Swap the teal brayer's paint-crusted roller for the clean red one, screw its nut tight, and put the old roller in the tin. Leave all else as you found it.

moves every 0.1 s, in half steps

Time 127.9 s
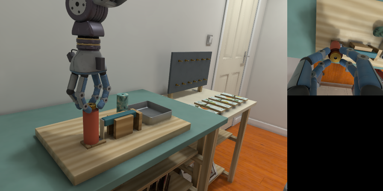C516 R467545380500600500558500581023t518481647i518519647m482519647r482480647e546442351

R504458507t500496500i500505500m500505500r500496500
R515452537500510500500t500492500i500508500m500508500r500492500
R525466574500520500500t500490500i500511500m500510500r500490500
R535480602500530500500t500492500m500509500r500491500
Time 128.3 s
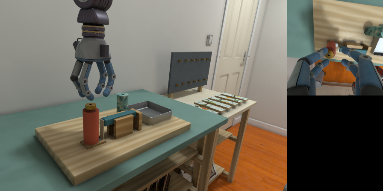C516 R470537388500600500564500577037t518473647i518526647m482526647r482473647e550440353

R540494615500536500500
R544500623499540498500
R544502623499540498500m500501500
R539514610500536500500
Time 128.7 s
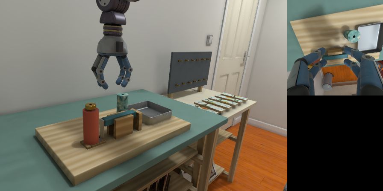C516 R479536413500600499582500557047t518468647i518531647m482532647r482468647e553442366

R532526593502532499500
R523532566502522499500
R516530541502510499500
R507518519
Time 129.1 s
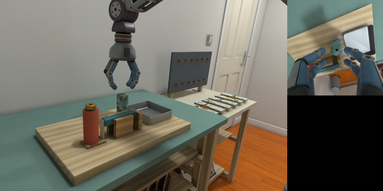C516 R484542428500600500591500542047t518468647i518531647m482532647r482468647e554447374

R502508508
R500500500
hold
hold
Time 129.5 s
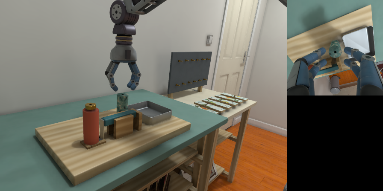C516 R484543428500600500591500542047t518468647i518531647m482532647r482468647e554447374

hold
R500510500t500502500i500497500m500498500r500503500
R500522500t500506500i500494500m500495500r500506500
R502532499m500495500
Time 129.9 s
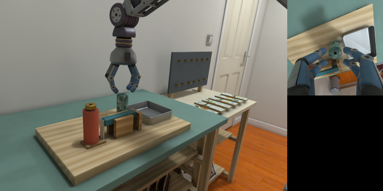C516 R484546428500600500591500542039t518472647i518528647m482529647r482471647e553448375

R501536498t500506500i500494500m500494500r500506500
R500534500t500506500i500494500m500494500r500506500
R500530500t500506500i500494500m500495500r500506500
R500522500t500506500i500497500m500494500r500506500
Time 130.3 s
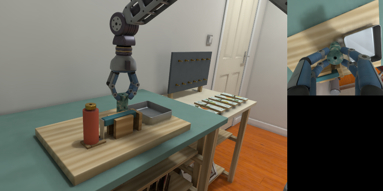C516 R484552428500600500591500542026t518479647i518521647m482523647r482478647e552450376

R499514498t500506500i500500499m500495500r500506500
R500508500t500500499m500494500r500501500
R502508499t500506498i500489497m500491497r500509497
Rt500517493i500474490m500476490r500524489
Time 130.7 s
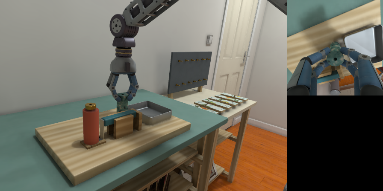C516 R484553428500600500591500543023t518481647i518520646m482519647r482481647e551451376

Rt500527487i500463481m500465481r500537480
Rt500528486i500462479m500463479r500538478
R500500500
R500488500r500536479
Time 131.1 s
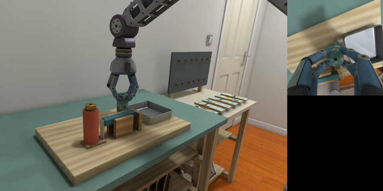C516 R484553428500600500590500543019t519484646i518518646m482518646r482484646e551451376

R500472500t499524488i500465482m500467482r500533482
R500454500t499520491i500471487m500472487r500527487
R500446500t499518492i500472488m500474488r500526488
R500450500
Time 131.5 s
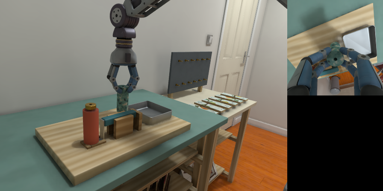C516 R484544428500600500591500542019t519483646i518519646m482518646r482483646e553448375

R498462501t499521490i500468485m500470485r500529485
R500480500t499524488i500465482m500467482r500533482
Rt499526486i500462479m500463479r500536479
hold
hold
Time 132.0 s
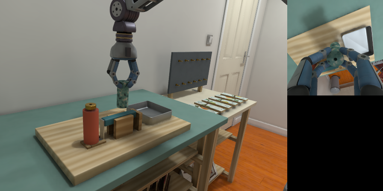C516 R484541428500600500591500542019t520484646i518518646m482518646r482483646e554446374

R519496507
R542494517
R571490530
R589490537
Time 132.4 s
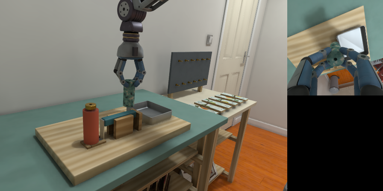C516 R493540432500600500591500542019t520484646i518518646m482518646r482483646e559443375

R601498541
R596514538
R563542524
R525562510
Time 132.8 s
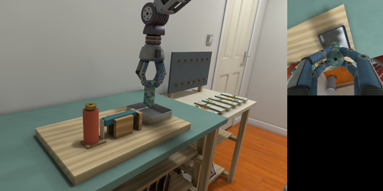C516 R511543439500600500591500542019t520484646i518518646m482518646r482484646e568438377

R504560501
R502540499500502500500
R500518500
R500506500500500500500
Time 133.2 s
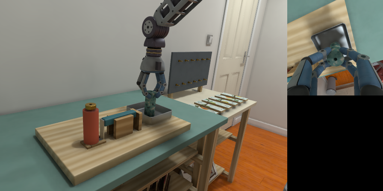C516 R512552439500600500591500542019t520484646i518518646m482518646r482484646e566442380

Rt498526487i501462479m501464479r501536480
Ri501462479m501464479r501536480
Rt499520491i501470486m501471486r501528486
Rt500507498i500489497m500489497r500510497
Rt501500500i500500501m500499500r500500501
Rt500500499i500501500m500501500r500500499
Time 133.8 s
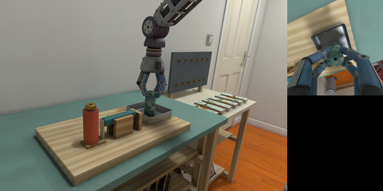C516 R512552439500600500591500542022t520482646i518520647m482519646r482481647e566441380

Rt500500499r500500499
Rt499500499i500500499m500500499
Rt500498500i500502500m500502500r500498500
Rt499493500i500506500m500507500r500493500
Rt499487500i500512500m500512500r500488500
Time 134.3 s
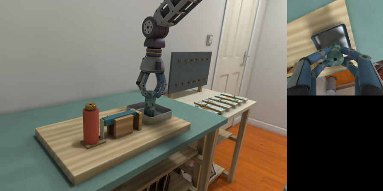C516 R512552439500600500591500542028t520479646i518523646m482522646r482478646e566442380

Rt499486500i500513500m500513500r500485500
Ri500508500m500509500r500490500
Rt500497500m500504500r500496500
hold
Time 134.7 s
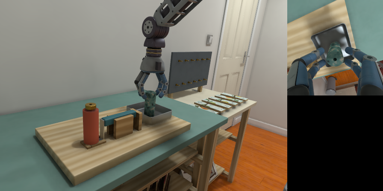C516 R512552439500600500591500542052t519466646i518534646m482534646r482466646e566442380

hold
R498496501
R498480501
R500460500
R500436500
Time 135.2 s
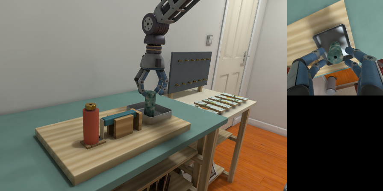C516 R512548439500600500591500542052t519466646i518534646m482534646r482466646e567440379

R500422500
R500416500
R500420500
R498434501
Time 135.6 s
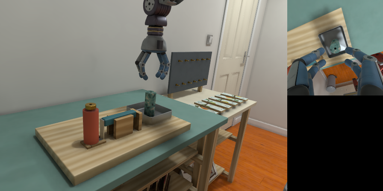C516 R512532439500600500591500542052t519466646i518534646m482534646r482466646e571435375

R498452501
R500476500
hold
hold
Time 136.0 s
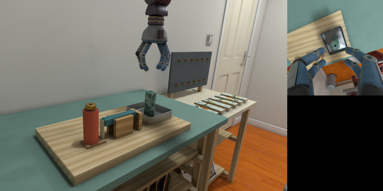C516 R512525439500600500591500542052t519466646i518534646m482534646r482466646e572434373

hold
hold
hold
hold
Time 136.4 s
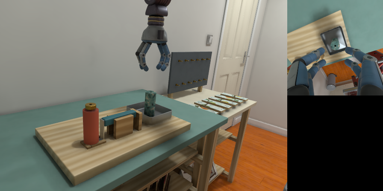C516 R512525439500600500591500542052t519466646i518534646m482534646r482466646e572434373

hold
hold
hold
hold
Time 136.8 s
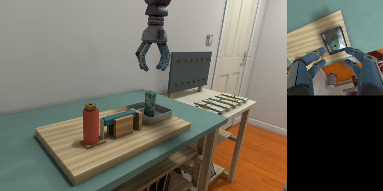C516 R512525439500600500591500542052t519466646i518534646m482534646r482466646e572434373

done
